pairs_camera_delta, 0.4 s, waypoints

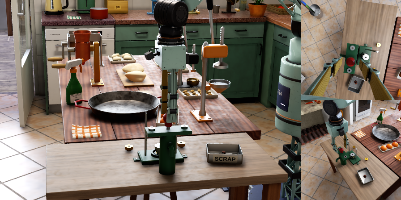R 63 40 1721, -1 95 31, -19 -31 93, 74. Camera 1562, 1 -95 -31

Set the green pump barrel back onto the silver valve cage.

position x=-1 y=+68 z=+22 rotation rx=-0.2 ry=+0.0 rz=+0.1
